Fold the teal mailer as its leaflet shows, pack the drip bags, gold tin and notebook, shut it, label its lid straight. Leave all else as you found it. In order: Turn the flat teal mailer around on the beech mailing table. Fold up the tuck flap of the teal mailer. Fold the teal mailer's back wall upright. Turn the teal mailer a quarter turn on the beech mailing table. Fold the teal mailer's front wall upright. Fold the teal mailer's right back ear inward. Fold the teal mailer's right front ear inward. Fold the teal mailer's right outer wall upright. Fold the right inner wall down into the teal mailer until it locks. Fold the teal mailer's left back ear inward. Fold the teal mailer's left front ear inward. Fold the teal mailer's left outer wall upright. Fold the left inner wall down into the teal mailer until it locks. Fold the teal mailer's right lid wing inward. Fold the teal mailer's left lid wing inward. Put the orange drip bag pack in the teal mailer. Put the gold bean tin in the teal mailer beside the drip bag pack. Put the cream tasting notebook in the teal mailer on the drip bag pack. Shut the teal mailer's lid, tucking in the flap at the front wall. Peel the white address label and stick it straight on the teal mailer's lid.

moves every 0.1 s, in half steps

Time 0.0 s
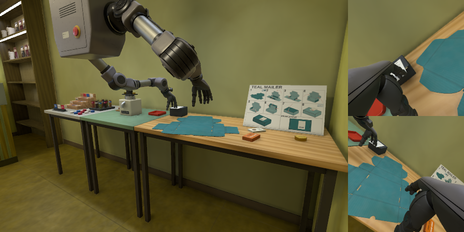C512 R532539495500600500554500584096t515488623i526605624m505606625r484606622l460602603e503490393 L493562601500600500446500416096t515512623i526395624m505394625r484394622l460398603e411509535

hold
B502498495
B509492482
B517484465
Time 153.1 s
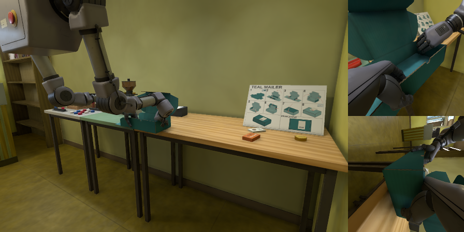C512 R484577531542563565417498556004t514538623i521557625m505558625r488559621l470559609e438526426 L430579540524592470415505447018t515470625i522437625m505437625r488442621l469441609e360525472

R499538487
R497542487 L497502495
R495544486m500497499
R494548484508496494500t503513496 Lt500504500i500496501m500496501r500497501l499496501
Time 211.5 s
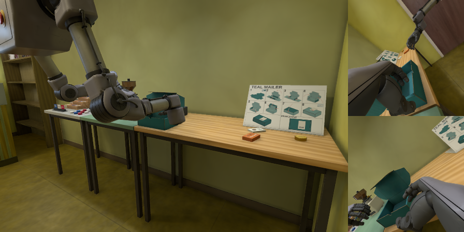C512 R485552499431521569571500571047t515516624i523578625m505578626r486578622l465579609e450524387 L426552555527596502410525536048t515484624i523420626m505421626r486422622l465421609e352521497

L474492479477496503500t500505500i500496500m500496500r500496500l499496500
L483494486485498503500t500507500i501493500m500494500r499493500l499495500
L493498494492498500500t501510500i501490500m500490500r499490500l499493501
L499500498i501493500m500493500
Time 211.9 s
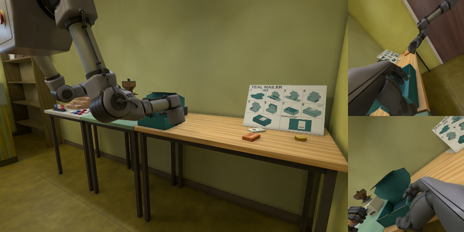C512 R485552499431521569571500571047t515516624i523578625m505578626r486578622l465579609e450524387 L422551551526596492409528530063t515491624i524413626m505414626r486414622l464415609e347522498

Li500498500
Lt500502500l500498500
hold
hold
L502500500
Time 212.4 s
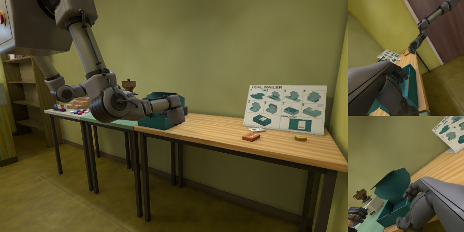C512 R485552499431521569571500571047t515516624i523578625m505578626r486578622l465579609e450524387 L422551551526596491409528530070t515496625i524411626m505411626r485410622l463412610e347522498

L503498503
hold
hold
hold
hold
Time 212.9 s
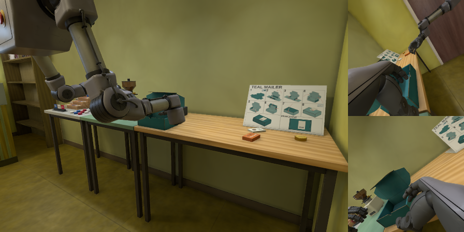C512 R485552499431521569571500571047t515516624i523578625m505578626r486578622l465579609e450524387 L422551552526596491409528530070t515496625i524411626m505411626r485410622l463412610e348522498

B502493506
B507482516
L504500501 B513469527
B517459536
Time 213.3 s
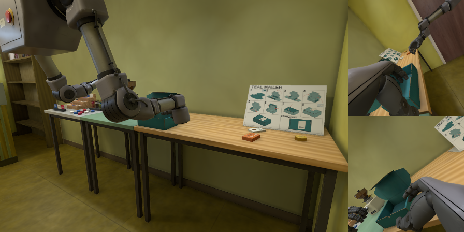C512 R490552502427521566567500574047t515516624i523578625m505578626r486578622l465579609e458524389 L424551552527596493407528525070t515496625i524411626m505411626r485410622l463412610e351522495

B521450545
B523444551
B525441552
L500500500 B525441553
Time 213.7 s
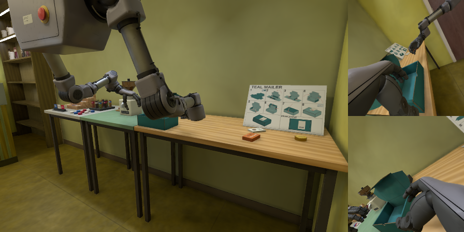C512 R502552513419521554555500583047t515516624i523578625m505578626r486578622l465579609e487524396 L430551552528596497405528511070t515496625i524411626m505411626r485410622l463412610e366522486

B524444550
B521449546
B517459537
R496502499 B513469528
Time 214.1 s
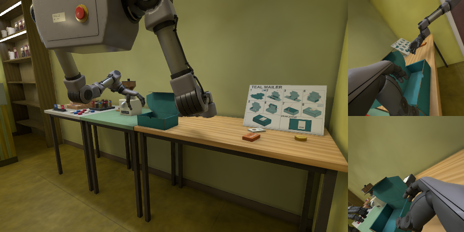C512 R512552524412521543544499590047t515516624i523578625m505578626r486578622l465579609e512524406 L436551554528596500404528499070t515496625i524411626m505411626r485410622l463412610e381522479

B507482516
hold
hold
hold
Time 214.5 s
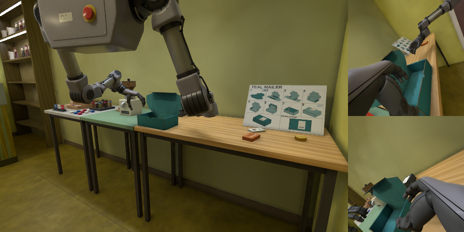C512 R513552525412521542543500590047t515516624i523578625m505578626r486578622l465579609e518524409 L436551554528596501404528497070t515496625i524411626m505411626r485410622l463412610e384522478

hold
hold
hold
L516504502500504500500
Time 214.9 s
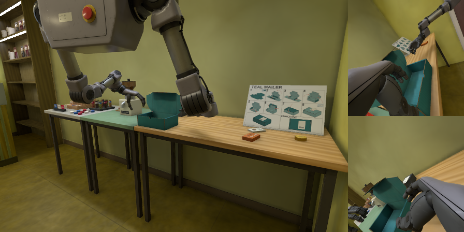C512 R513552525412521542543500590047t515516624i523578625m505578626r486578622l465579609e517524409 L436551554528596501404528497070t515496625i524411626m505411626r485410622l463412610e384522478

L535510506500508500500
L561518510500512502500
L575526512501516504500t500501500i500499500m500499500r500499500l499497499
L580538509502518511500
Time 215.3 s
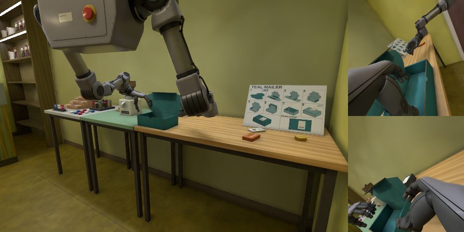C512 R513552525412521542543499590047t515516624i523578625m505578626r486578622l465579609e517524409 L449556556526597498404526507071t515496625i524411626m505410626r485410622l463411609e395518483

R501500502r500501500 L574552507502516517500t500502500i500497500m500498500r500498500l499496499
R507500514500502500500 L557566503503512523500t500504500i500496500m500496500r500496500l499496499
R518502529500504500500 L537574501504508526500t500502500i500498500m500498500r500498500l500498499
R529504550500508500500 L519574498505504524500t500505500i500496500m500495500r500495500l499497499
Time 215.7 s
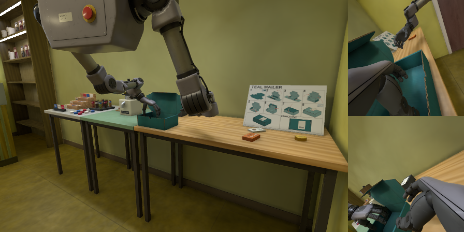C512 R515552529412521544545500590047t515516624i523578625m505578626r486579622l465579609e518524412 L459570556509600498402510516077t515499625i525407626m505407626r485407622l463409608e410511488

R541504569500510500500 L510568500506504520500t500502500i500498500m500497500r500498500
R548504583500512500500 L502554500505502514500t500505500i501494500m500494500r499494500l499494497
R549506588498512500500 L500538500503502507500t500505500i501495500m500495500r500495500l499495498
R541506586498512500500 L499528498l499496498
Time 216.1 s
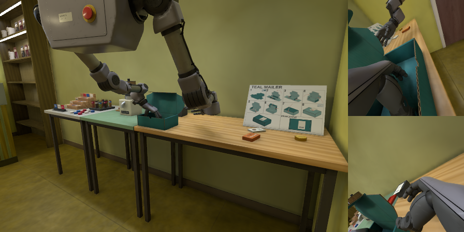C512 R525554547416521550552500586047t515516624i523578625m505578626r486579622l465579609e520521429 L459581556501600500402501518090t515506625i525401626m505401626r485401622l462405607e414507491

R534502582 L498518500
R512502571500504500500 L496512499500498502500m500499500
R491502553 L495514497
R470502532 L493518494
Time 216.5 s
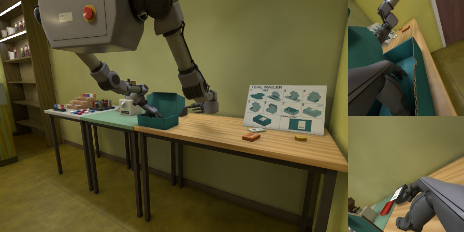C512 R526554561417520553554500584047t515516624i523578625m505578626r486579622l465579609e521515446 L460582557501600500402501517092t515507625i525400626m505399624r484400622l462404606e413507492

R458500511 L491520494501500504500
R454504485 L492522492
R454504469500496500500
R455508456501492504500 Lm500501502
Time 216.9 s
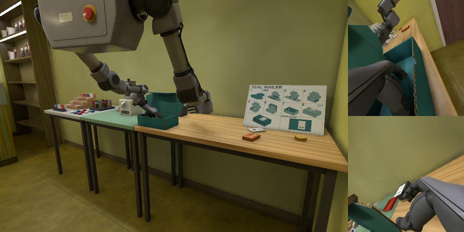C512 R517554558417520551552500585047t515516624i523578625m505578626r486579622l465579609e515519442 L460582557501600501402501518092t515507625i525400626m505399624r484400622l462404606e413507492

R453508454503488507500t500499500 Li500500499
R447506463504486507500 Lt500500499
R445500479506484508500
R444492493504482509500t501494501 Lm500501503
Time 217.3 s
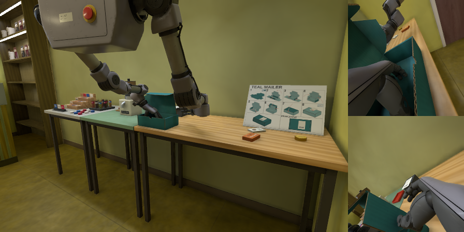C512 R507554551411514543543500590043t515520624i523578625m505578626r486579622l465579609e511522437 L460582557502600501402501518093t515507624i525400625m505399624r484400622l462404606e413507492

R449486508502484509500t501496501i500498500m500498500r500498500l500498500
R455482518503488505500 Li500500501m500501503
R466486523501492502500t500501500i500499500 Lt500499501
R476490521t500501500r500497500l501497500
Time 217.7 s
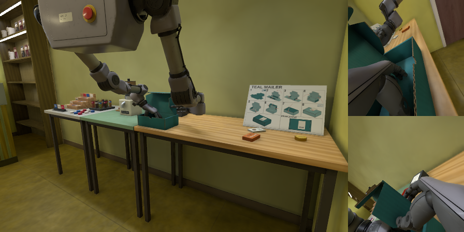C512 R498551555407510536536500593044t514517625i523577625m505576626r487577622l466577609e508521442 L459582557502600501402502518093t515507624i525400626m505399625r484400622l462404606e413507492

R482494516500502500500t501508499i500497500m500498500r500495500l501495500
R485498511500506500500t501509499i500496500m500498499r500495500l501495500
R486500507500508500500t501507499m500498499r500496500 Lt499499500
R490500506500514500500t501505499i500497499m500497499r500496500l501497500
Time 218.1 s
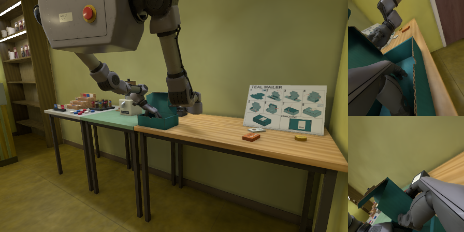C512 R496550558409511539540500592035t514524624i523574625m505574625r487572622l467572609e505521443 L459582557502600501402502518092t515507624i525400626m505399625r484400622l462404606e413507492

R493500504500520500500i500496499r500496500l501497500
R491502502500526502500t501504500i500497500
R493502503500530500500m500498500
R494502501500532500500t501503500l500499500 Lt499499501
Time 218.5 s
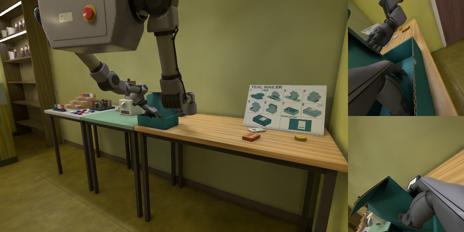C512 R495550559418511556556499583029t515527623i523570625m505572624r487569622l467569609e498524438 L459582557502600501402502518092t515507624i525400626m505399625r484400622l462404606e413507492

R496500501500534500500t501503500i500498500m500498501r500498500l500498500
R494500501500532502500t501503500i500498500m500498501l501497500
R496500501500530500500i500498500m500498500
R496500501500524500500t500504499i500497499m500497499r500498499l500499500
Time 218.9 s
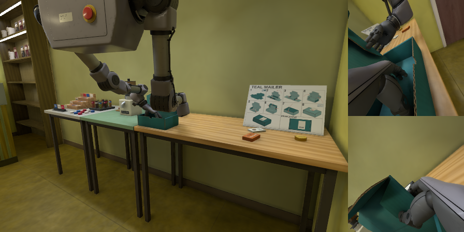C512 R495550560431511572572500569025t515529624i522568625m505569625r487567622l468568609e487526434 L459582557502600501402502518092t515506625i525400626m505399625r484400622l461404606e413507492

R496502499500516500500t501505499i500496499m500497499
Rt501506499m500497500 Lm500501501
Rt501506499i500497500m500498500 Lt500496501i500502501m500502501
R500500498t501507499i500496500m500498500 Lt500491502i500505501m500503500
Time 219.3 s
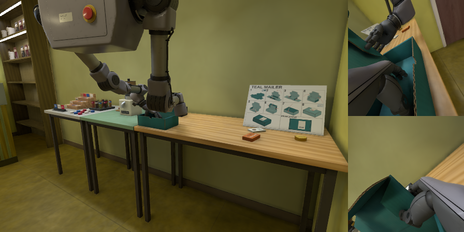C512 R495550561435510575575499566019t515532623i522566624m505566625r487566621l467568609e484526433 L459582557502600501402502518092t515506625i525400626m505399625r484400622l461403606e413507492

Rt501508498i500495499m500497499r500499500 Lt500490502
Rt501509498i500494499l500498500 Lt500488502i500505501m500504501
Rt501509497i499493498m500496499 Li500505501
R499502498500502500500t501509497r500499500l500497500 Lt500490502i500505501
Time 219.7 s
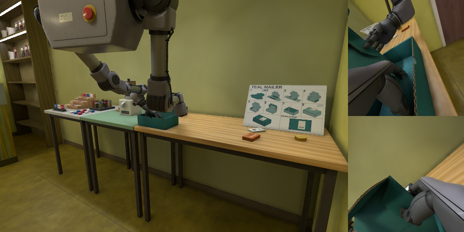C512 R495550561435510575576500565010t516538622i522562624m505564624r488566621l468567609e484526433 L459582557501600501402501518090t515505625i525401626m505398624r484400622l461403606e413507492

Rt501509497i499493498m500496499r500499500l500497500 Lt500491502i500504501
Rl500497499 Lt500492501
Rt500508498i500494499m500497500r500499500l500496499 Lt500493501
Rt500509497i500494498m500497499r500498500l500496499 Lt500492501
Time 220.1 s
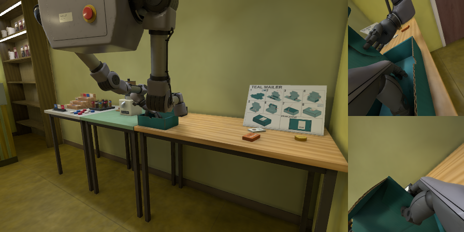C512 R495550561435510576576499565005t515541622i522560624m505561624r488564621l468565609e483526433 L459582557501600501402501518090t515505625i525401626m505398624r484400622l461403606e413507492

Rt501510496i499493498m500496499l500498500
Rt501512496i499492498m500495499r500498500l499498500 Lt500493501i500503500m500504501
Rt501513495i499491497r500498500l499498500 Lt500495501i500502500m500503501
Rt501514495i499490497l499497500 Lt500496501
Rt501512495i499491497r500498500l499497500 Lt500497500i500501500
Rt501508497i500494498l499497500 Lt500498500m500502501
